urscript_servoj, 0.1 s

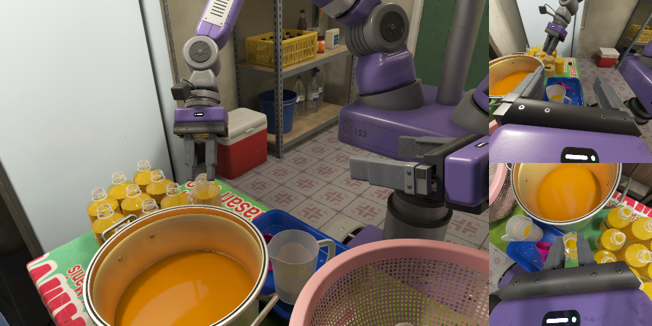R joints 21 35 7 102 25 20 95, 557 -214 210, 45 40 -80, 66 -75 0, 26. L joints 14 42 -2 93 52 80 39, 471 87 317, -9 -96 -25, -99 12 -9, 94. Torso joints 145. Camera 858 252 539, -58 -65 -49, -72 69 -6
servoj([0.3648, 0.6153, 0.1233, 1.7807, 0.4401, 0.3557, 1.6661]) # right
rq_move(185) # right
servoj([0.2426, 0.7253, -0.0266, 1.6201, 0.9074, 1.3975, 0.6862]) # left
rq_move(0) # left
set_torso([0.145])

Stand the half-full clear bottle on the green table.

servoj([0.4482, 0.5315, 0.2122, 1.9676, 0.4781, 0.2795, 1.5703]) # right
rq_move(212) # right
servoj([0.2425, 0.7240, -0.0266, 1.6220, 0.9077, 1.3965, 0.6856]) # left
